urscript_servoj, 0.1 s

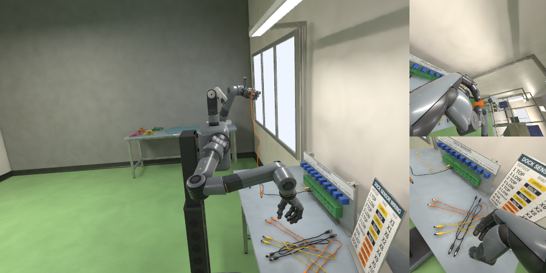R joints -33 63 36 119 92 -87 -9, 335 -469 244, -38 17 -91, 89 34 -31, 24, tips 17 26 124, 25 67 125, 6 67 125, -14 67 121. L joints -3 80 68 132 151 -61 102, 304 167 744, -24 -97 8, -90 25 37, 2, tips 18 -32 108, 25 -56 110, 6 -45 63, -14 -43 56. Torso joints 812. Base. Camera 90 -1490 849, -7 97 -22, 100 5 -9
servoj([-0.5727, 1.0969, 0.6255, 2.0691, 1.6093, -1.5121, -0.1613]) # right
rq_move(191) # right
set_thumb([0.017, 0.026, 0.124]) # right
set_index([0.025, 0.067, 0.125]) # right
set_middle([0.006, 0.067, 0.125]) # right
set_ring([-0.014, 0.067, 0.121]) # right
servoj([-0.0487, 1.3916, 1.1823, 2.3030, 2.6270, -1.0707, 1.7846]) # left
rq_move(251) # left
set_thumb([0.018, -0.032, 0.108]) # left
set_index([0.025, -0.056, 0.110]) # left
set_middle([0.006, -0.045, 0.063]) # left
set_ring([-0.014, -0.043, 0.056]) # left
set_torso([0.812])
set_base([0.000, 0.000, 0.0000])

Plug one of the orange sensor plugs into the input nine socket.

servoj([-0.5747, 1.0947, 0.6284, 2.0662, 1.6105, -1.5135, -0.1661]) # right
rq_move(190) # right
set_ring([-0.015, 0.067, 0.121]) # right
servoj([-0.0481, 1.3952, 1.1818, 2.3043, 2.6269, -1.0673, 1.7862]) # left
rq_move(255) # left
set_thumb([0.020, -0.039, 0.105]) # left
set_index([0.025, -0.049, 0.105]) # left
set_base([0.000, 0.000, -0.0572])
